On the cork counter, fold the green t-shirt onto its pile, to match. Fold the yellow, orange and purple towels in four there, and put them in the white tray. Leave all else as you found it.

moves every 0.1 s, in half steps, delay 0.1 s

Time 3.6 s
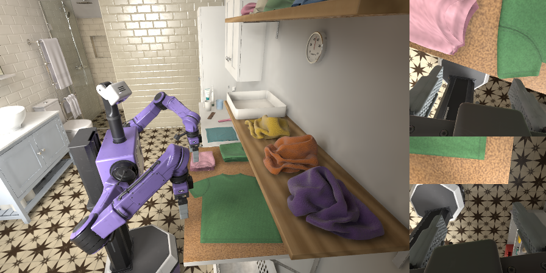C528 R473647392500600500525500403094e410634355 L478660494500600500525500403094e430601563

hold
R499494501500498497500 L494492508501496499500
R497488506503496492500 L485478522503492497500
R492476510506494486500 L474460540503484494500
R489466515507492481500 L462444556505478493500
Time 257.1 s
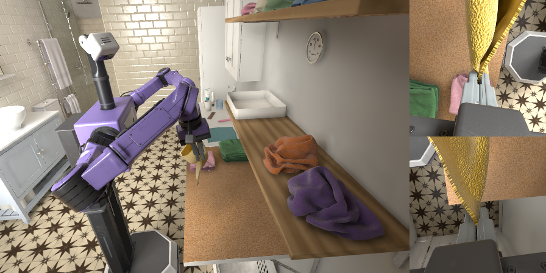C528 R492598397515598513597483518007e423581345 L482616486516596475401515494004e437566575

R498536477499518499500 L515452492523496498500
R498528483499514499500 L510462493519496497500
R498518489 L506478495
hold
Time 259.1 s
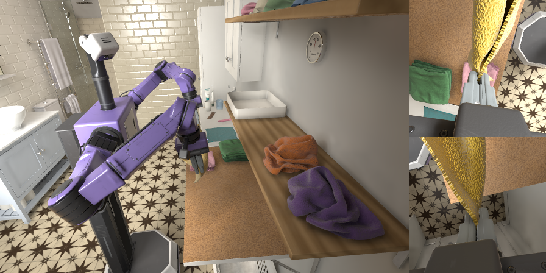C528 R491606392517598510598483507006e420588343 L486606485518598492402517494004e437556564

hold
hold
hold
hold
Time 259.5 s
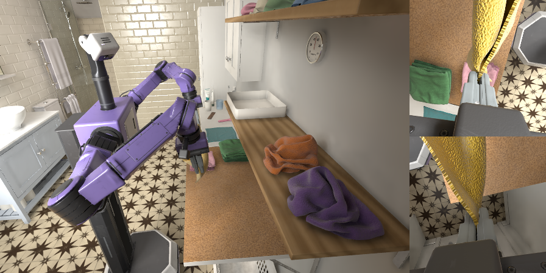C528 R491606392517598510598483507006e420588343 L486606485518598492402517494004e437556564

hold
hold
hold
hold
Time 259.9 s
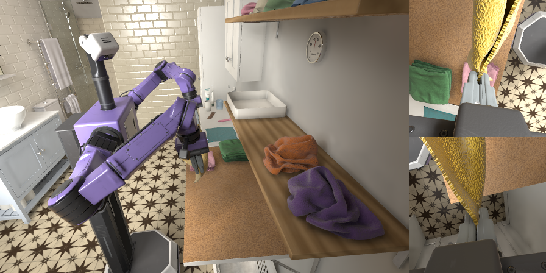C528 R491606392517598510598483507006e420588343 L486606485518598492402517494004e437556564

hold
hold
hold
R500490506500498500500 L498510504496502501500
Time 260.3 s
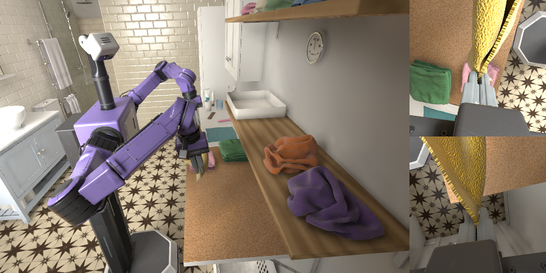C528 R491606392517598510598483507006e420588343 L486606485518598492402517494004e437556564

R501480513500496500500 L497520506489502502500
R500466521499492499500 L497532508481504503500
R501456528499488499500 L498538510477506504500
R501450531500486497500 L497542508476508506500
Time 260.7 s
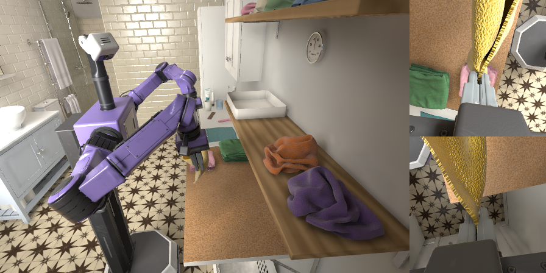C528 R492604393517598510598483509006e421586343 L485609485517598487401516494004e437559567

R503450533501486499500 L496542504476508506500
R501452531501486499500 L496540498474508504500
R501450528500486500500 L495538494474508504500
R501450528500486500500 L498536491473508506500
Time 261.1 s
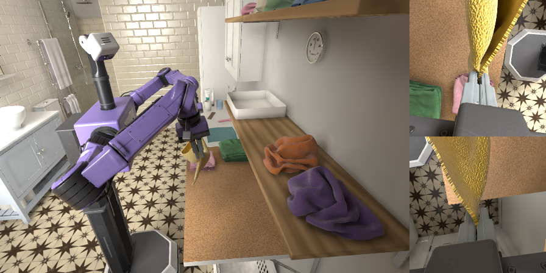C528 R492594400517598512597482519006e425577347 L485618486512594470401512497004e437570577

R501450531501486499500 L496534490474508507500
R501452531501486499500 L499532487474508507500
R501452531501486499500 L498530483476508506500
R501450528500486497500 L498528480474508504500
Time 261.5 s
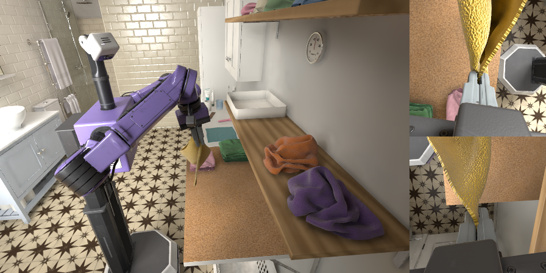C528 R492586405516598513595481526006e427571349 L484623484507590456400508500004e437577580

R503450530500486497500 L497526479474508504500
R501450531500486497500 L498524477473508506500
R501450531501486499500 L499522474474508507500
R501450531501486499500e516470526 L500520473474508507500
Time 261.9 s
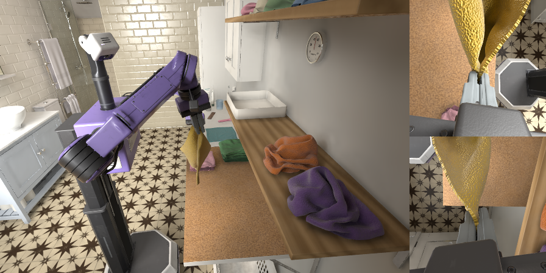C528 R492576411516598515592480535006e429563355 L484628480501581441400505504004e438587583

R501450528501486499500 L502518469474510504500
R501452528500486500500 L500516465474510504500
R500450530500486500500 L499514463474508504500
R501452531500486497500 L498512462473508506500
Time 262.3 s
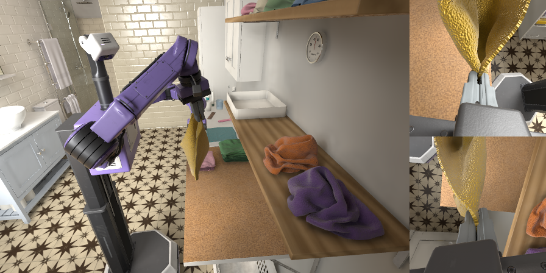C528 R493568415515598516589479541006e431558358 L484631475496572431400503509004e439593583

R501450531500486497500 L501510462474508507500
R501450531500486497500 L502506458474508507500
R501450531501486499500 L502504455476508506500
R503452530501486499500 L503500452474508504500
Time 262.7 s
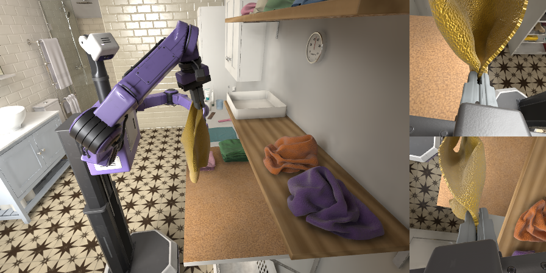C528 R493559421514597517585479549006e433552364 L484633468490560421401501513004e441601580

R501452528501486499500 L503498452474508504500
R500458524499488499500 L502496458477506504500
R499468520499492499500 L500496465483504505500
R501480513500494500500 L500496479489502502500
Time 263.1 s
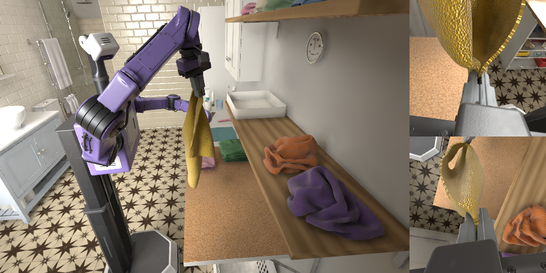C528 R493551426513597519580478556006e434547371 L485633460484547413402500518004e444609575

hold
R500498500
hold
hold
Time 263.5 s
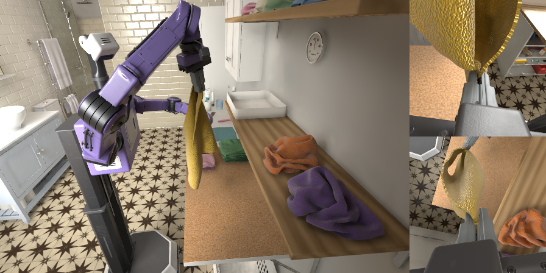C528 R493549427513597519579478558006e434545374 L485633457483542411402500519004e445611573

hold
hold
L500500500500502500540
L500500500500502500540
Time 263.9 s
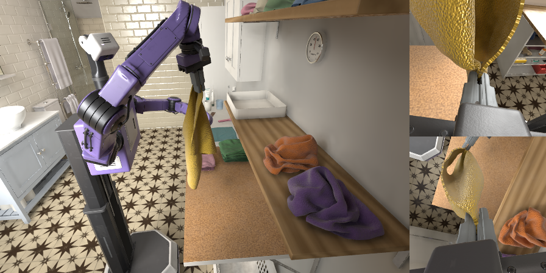C528 R493549427513597519579478558006e434545374 L485633457483542411402500519004e445611573

L500500500500500500528
hold
hold
hold
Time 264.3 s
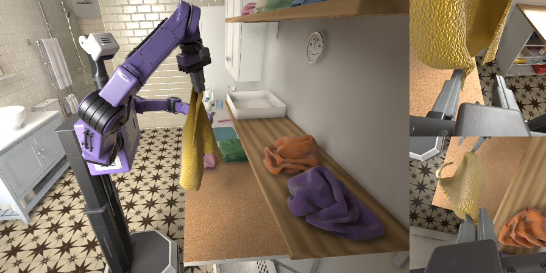C528 R493549427513597519579478558006e434545374 L485633457483542411402500519044e445611573

hold
hold
L500502508496502501500
L500504521490502504500
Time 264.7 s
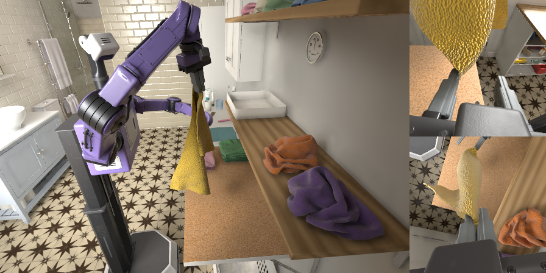C528 R493549427513597519579478558006e434545374 L485633457483542411402500519050e444611574

L504508537483500505500
L506512548477500504500
L506514554473500506500
L506514554473500506500
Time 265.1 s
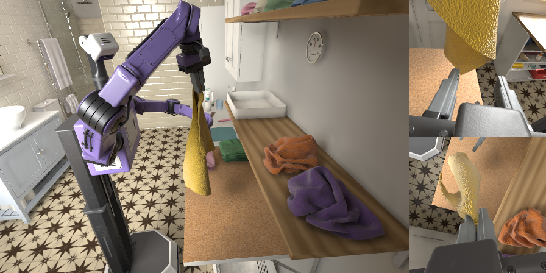C528 R493549427513597519579478558006e434545374 L486634463481532407402500520050e439618578

L503512545477500504500
L502508536481500503500
L500504521
hold
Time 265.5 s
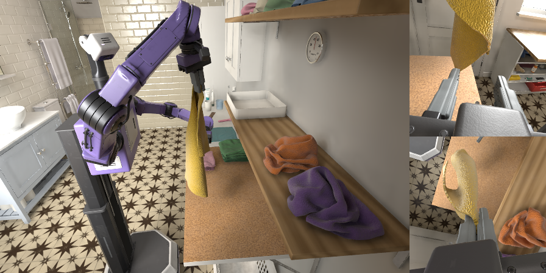C528 R493549427513597519579478558006e434545374 L486636471481520404402500519050e435623580

hold
hold
hold
L500500500
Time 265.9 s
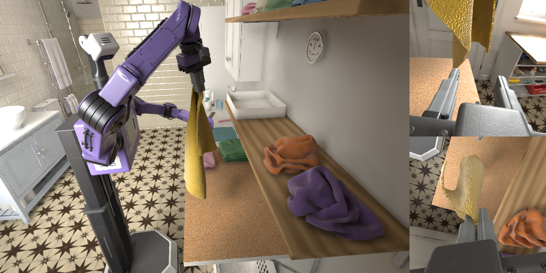C528 R493549427513597519579478558006e434545374 L486636472481518403402500520050e434623581

hold
hold
hold
hold
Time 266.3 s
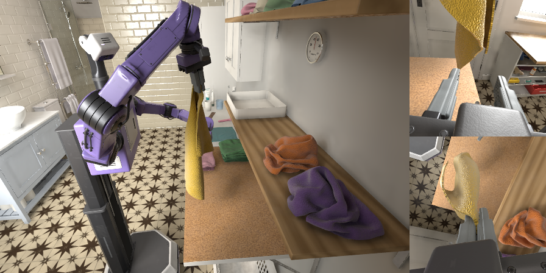C528 R493549427513597519579478558006e434545374 L486636472481518403402500520050e434623581

hold
hold
hold
hold
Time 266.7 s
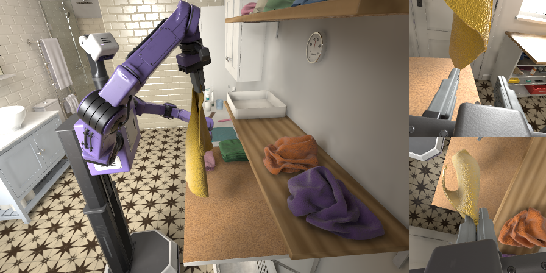C528 R493549427513597519579478558006e434545374 L486636472481518403402500520050e434623581

hold
hold
hold
hold
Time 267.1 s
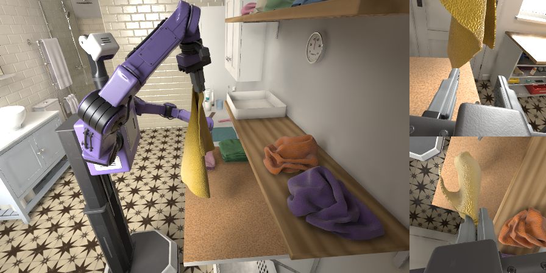C528 R493549427513597519579478558006e434545374 L486636472481518403402500520050e434623581

hold
hold
hold
hold
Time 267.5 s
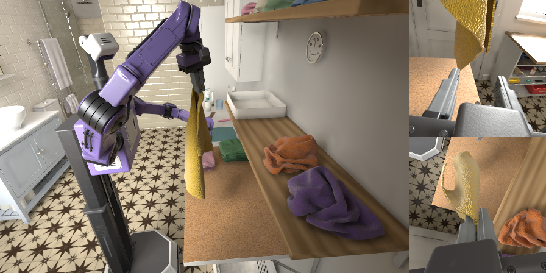C528 R493549427513597519579478558006e434545374 L486636472481518403402500520050e434623581

hold
hold
hold
hold
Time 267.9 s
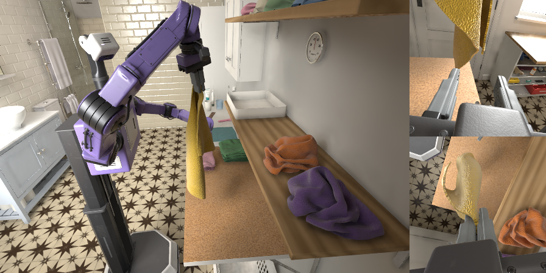C528 R493549427513597519579478558006e434545374 L486636472481518403402500520050e434623581

hold
hold
hold
hold
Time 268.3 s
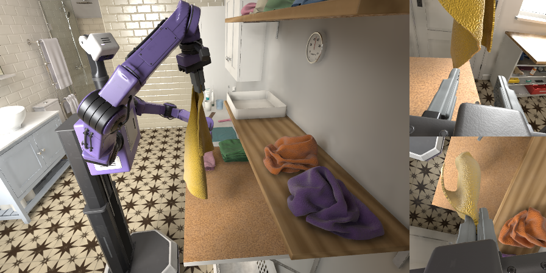C528 R493549427513597519579478558006e434545374 L486636472481518403402500520050e434623581

hold
hold
hold
hold
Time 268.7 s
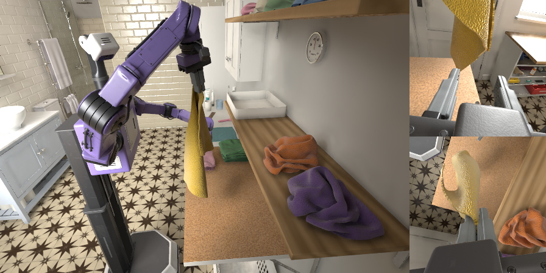C528 R493549427513597519579478558006e434545374 L486636472481518403402500520050e434623581

hold
hold
hold
hold
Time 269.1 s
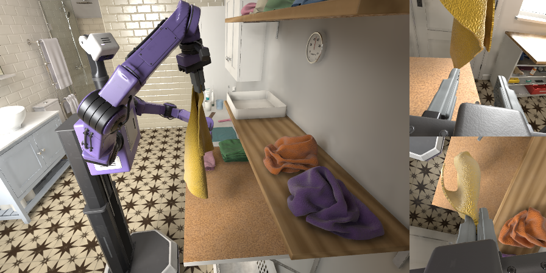C528 R493549427513597519579478558006e434545374 L486636472481518403402500520050e434623581

hold
hold
hold
hold
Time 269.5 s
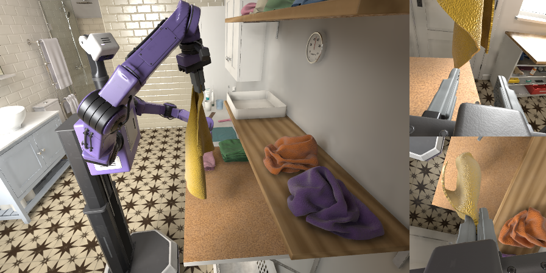C528 R493549427513597519579478558006e434545374 L486636472481518403402500520050e434623581

hold
hold
hold
hold
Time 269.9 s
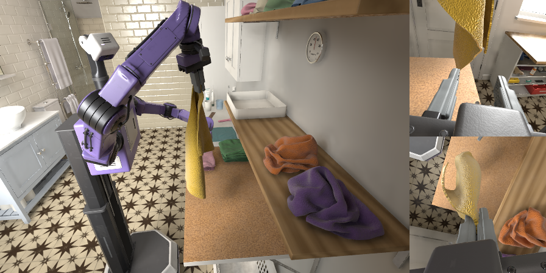C528 R493549427513597519579478558006e434545374 L486636472481518403402500520050e434623581

hold
hold
hold
hold
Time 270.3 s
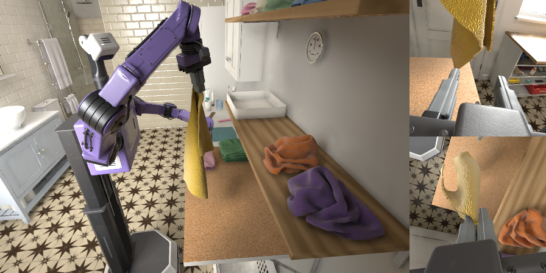C528 R493549427513597519579478558006e434545374 L486636472481518403402500520050e434623581

hold
hold
hold
hold
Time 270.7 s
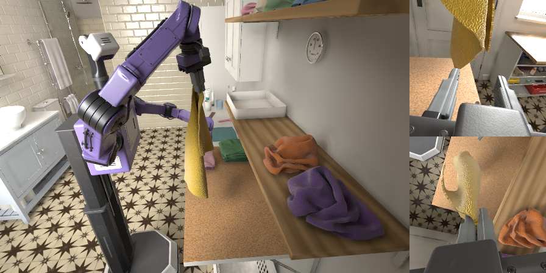C528 R493549427513597519579478558006e434545374 L486636472481518403402500520050e434623581

hold
hold
hold
hold
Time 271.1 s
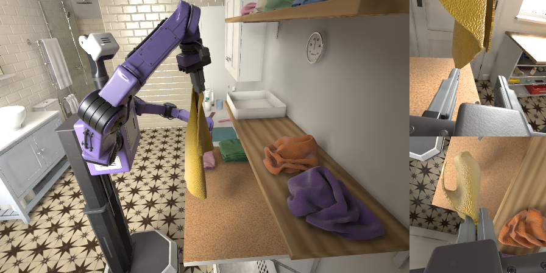C528 R493549427513597519579478558006e434545374 L486636472481518403402500520050e434623581

hold
hold
hold
L490500492499494501493
L479500486497486500500
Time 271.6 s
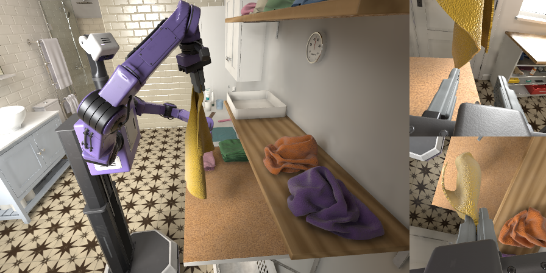C528 R493549427513597519579478558006e434545374 L486636472481518403402500519047e434624581

L463502477497478500497
L453502472496472498500
L448502469494468500500
L446500470494466500500
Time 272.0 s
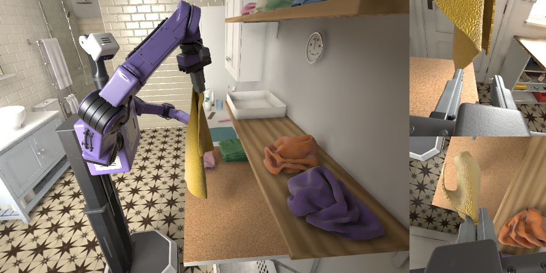C528 R493549427513597519579478558006e434545374 L481637468492516402400500508040e429625585

L446500470494466500500
L448500469494466500500
L449500468494466500500
L455500465494468500500
